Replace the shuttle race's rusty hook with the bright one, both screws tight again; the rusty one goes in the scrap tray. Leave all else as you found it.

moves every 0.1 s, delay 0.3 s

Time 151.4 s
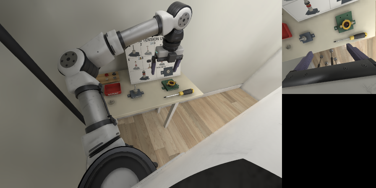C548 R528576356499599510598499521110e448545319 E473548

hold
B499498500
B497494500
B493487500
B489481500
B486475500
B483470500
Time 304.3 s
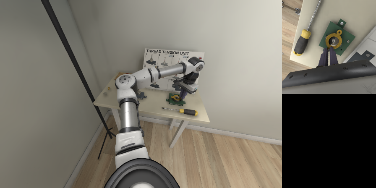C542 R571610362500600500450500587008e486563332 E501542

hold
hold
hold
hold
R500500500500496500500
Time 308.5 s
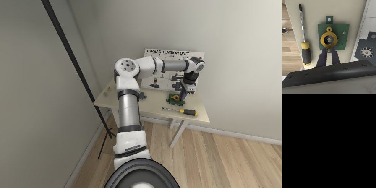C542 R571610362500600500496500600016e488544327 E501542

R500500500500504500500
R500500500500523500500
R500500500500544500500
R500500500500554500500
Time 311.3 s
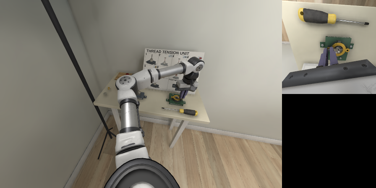C542 R571610362500600500400500502008e486565332 E501542

R500501500500552500500
R500501500500533500500
hold
R500501500500502500500
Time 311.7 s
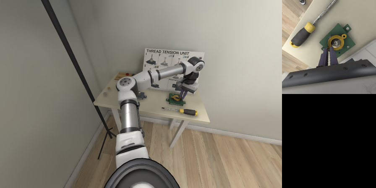C542 R571610362500600500434500575008e487567332 E501542

hold
hold
R500501500500500500510
R500501500500500500508
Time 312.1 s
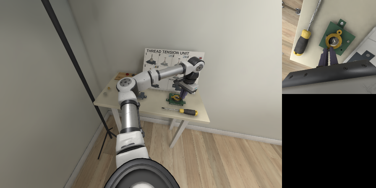C542 R571613365500600500451500587008e486570336 E501542

hold
hold
R500500500500496500500
R500500500500477500500
R500500500500456500500
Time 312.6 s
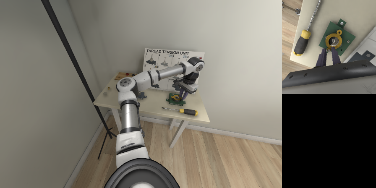C542 R571613365500600500451500587018e486570336 E501542

R500499500500446500500
R500499500500444500500
R500500500500444500500
R500500500500444500500
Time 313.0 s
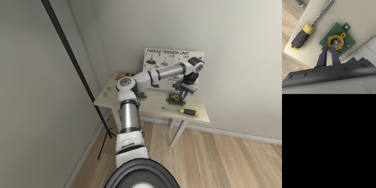C542 R571613365500600500425500566016e486569336 E501542

R500500500500444500500
R500500500500444500500e500498500
R500500500500444500500
R500500500500444500500
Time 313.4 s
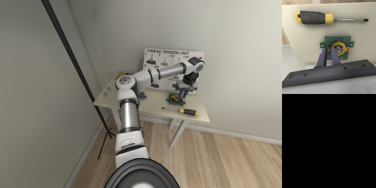C542 R571613365500600500400500490016e486567335 E501542

R500500500500444500500
R500500500500444500500
R500500500500444499500
R500500500500444500500
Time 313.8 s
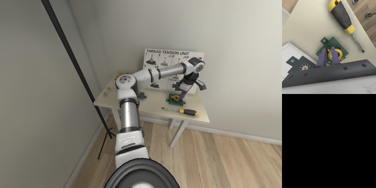C542 R571611362500600500440500420016e487563332 E501542

R500500500500444500500
R500500500500444500500
R500500500500443500500
R500500500500443500500
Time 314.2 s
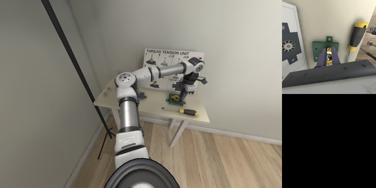C542 R571611362500600500519500402016e486560331 E501542

R500499500500444500500
R500500500500444500500
R500500500501444500500
R500500500500444500500
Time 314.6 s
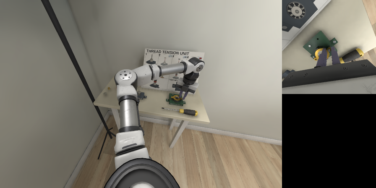C542 R572611362500600500585500448016e487557330 E501542

R500500500500444500500e501493498
R500500500500444500500
R500500499500444500500
R500499500500444500500
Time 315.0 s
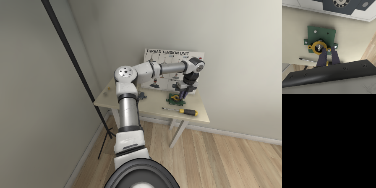C542 R571611362500600500596500527016e487552329 E501542

R500499500500444500500
R500500500500448500500
R500500500500467500500
R500500500500488500500
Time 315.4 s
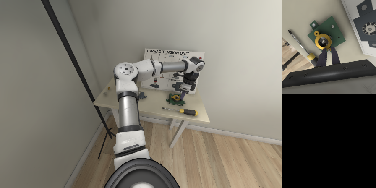C542 R571611362500600500545500589016e487548328 E501542

hold
R500500500500500500484
hold
hold
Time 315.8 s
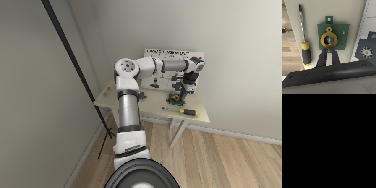C542 R571611362500600500496500600016e488544327 E501542

hold
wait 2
R500500500500504500500
R500500500500523500500
R500500500500544500500
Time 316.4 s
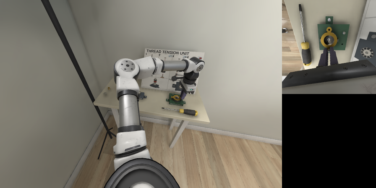C542 R571611362500600500496500600008e488544327 E501542

R500500500500554500500
R500500500500556500500
R500500500500556500500
R500500500500556500500
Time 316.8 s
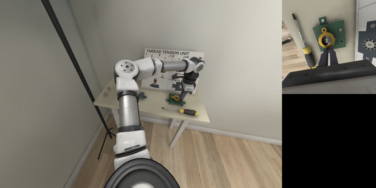C542 R571611362500600500529500596008e487546328 E501542

R500500500500556500500
R500500500500556500500e499514504
R500501500500556500500
R500501500500556500500
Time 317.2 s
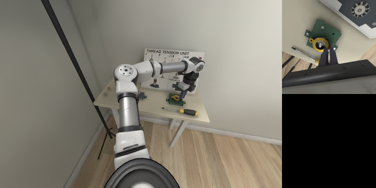C542 R571611362500600500590500544008e487551329 E501542

R500501500500556500500
R500501500500556500500
R500501500500556500500
R500501500500556500500
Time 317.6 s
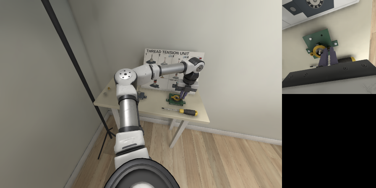C542 R571611362500600500593500463008e486556330 E501542

R500501500500556500500
R500501500499556500500
R500501500499556500500
R500501500500556500500
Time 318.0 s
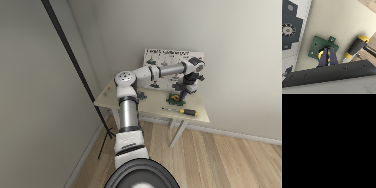C542 R571611362500600501536501407008e486559331 E501542

R500501500500556500500
R500501500500556500500
R500501500500556500500e500508501
R500501500500556500500
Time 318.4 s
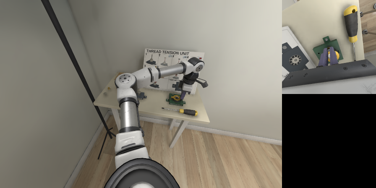C542 R571611362500600500456500410008e486562332 E501542

R500501500500556500500
R500501500500556500500
R500501500500556500500
R500501500500556500500
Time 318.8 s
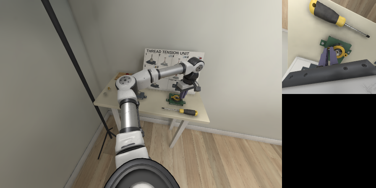C542 R571611362500600500404500472008e486565332 E501542

R500501500500556500500
R500501500500553500500
R500501500500534500500
hold
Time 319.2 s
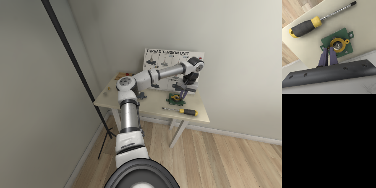C542 R571611362500600500414500551008e487567332 E501542

hold
hold
R500501500500500500510
R500501500500500500508
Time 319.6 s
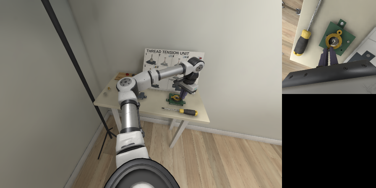C542 R571611362500600500450500587008e487567332 E501542

hold
hold
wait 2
R500500500501487500500e499503500
R500500500500465500500
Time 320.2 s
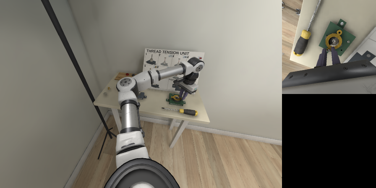C542 R571611362500600500450500587016e487567332 E501542

R500500500500450500500
R500499500500445500500
R500499500500444500500
R500500500500444500500
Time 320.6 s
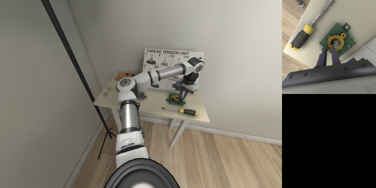C542 R571611362500600500425500566016e487568332 E501542

R500500500500444500500
R500500500500444500500
R500500500500444500500
R500500500500444500500
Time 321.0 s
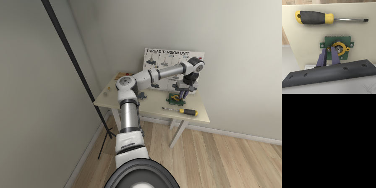C542 R571611362500600500401500490016e487566332 E501542

R500500500500444500500
R500500500500444500500
R500500500500444500500e499496499
R500500500500444500500
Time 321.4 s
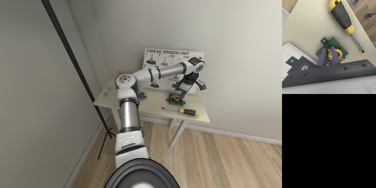C542 R571611362500600500440500420016e486563332 E501542

R500500500500444500500
R500500500500444500500
R500500500501444500500
R500500500500444500500
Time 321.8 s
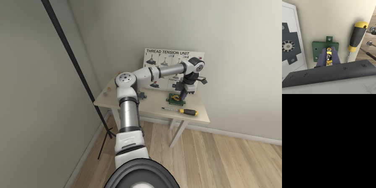C542 R571611362500600500519500402016e486561331 E501542

R500499500500444500500
R500500500500444500500
R500500500500444500500e501495499
R500500500500444500500
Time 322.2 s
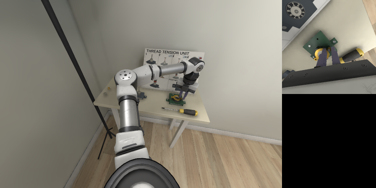C542 R571611362500600500585500447016e486557331 E501542

R500500500500444500500
R500500500500444500500
R500500500500444500500
R500500500500444500500
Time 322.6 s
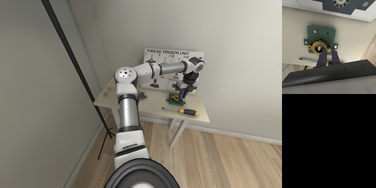C542 R571611362500600500596500527016e487554330 E501542

R500499500500444500500
R500499500500444500500
R500500500500456500500
R500500500500478500500
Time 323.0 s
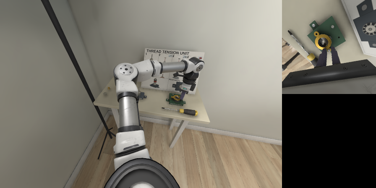C542 R571611362500600500545500589016e487549328 E501542

hold
hold
R500500500500500500484
hold
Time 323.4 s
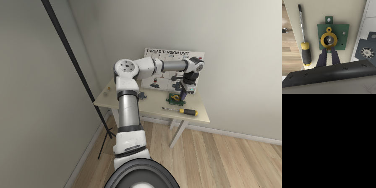C542 R571611362500600500496500600016e488545327 E501542

hold
hold
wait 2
R500500500500513500500
R500500500500535500500
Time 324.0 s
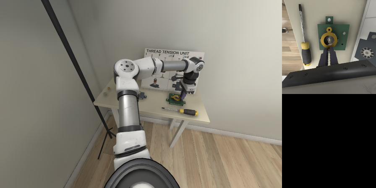C542 R571611362500600500496500600008e488545327 E501542

R500500500500550500500
R500501500500555500500
R500501500500556500500
R500501500500556500500
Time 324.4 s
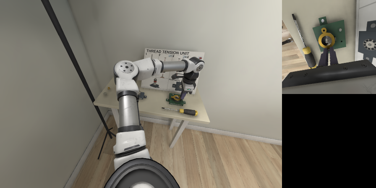C542 R571611362500600500529500596008e487546328 E501542

R500501500500556500500
R500501500500556500500e499514504
R500501500500556500500
R500501500500556500500
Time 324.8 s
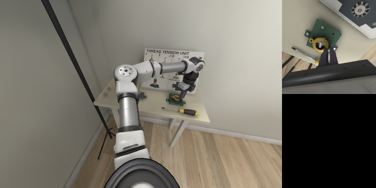C542 R571611362500600500590500544008e487551329 E501542

R500501500500556500500
R500501500500556500500
R500501500500556500500
R500501500500556500500
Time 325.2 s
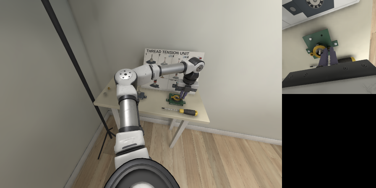C542 R571611362500600500593500463008e486556330 E501542

R500501500500556500500
R500501500500556500500
R500501500499556500500
R500501500499556500500
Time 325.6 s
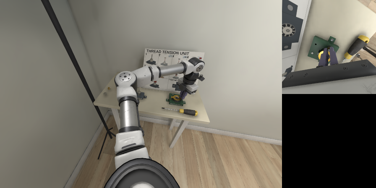C542 R571611362500600501536501407008e486559331 E501542

R500501500500556500500
R500501500500556500500
R500501500500556500500e502510502
R500501500500556500500
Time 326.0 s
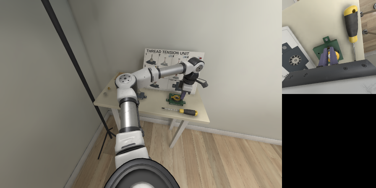C542 R571611362500600500456500410008e486562332 E501542

R500501500500556500500
R500501500500556500500
R500501500500556500500
R500501500500556500500
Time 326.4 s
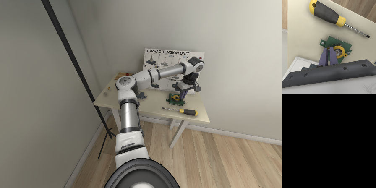C542 R571611362500600500404500472008e486565332 E501542

R500501500500556500500
R500501500500556500500
R500501500500544500500
R500501500500522500500
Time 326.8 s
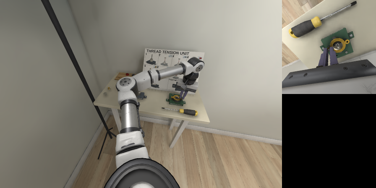C542 R571611362500600500414500551008e487567332 E501542

hold
hold
R500501500500500500510
R500501500500500500508
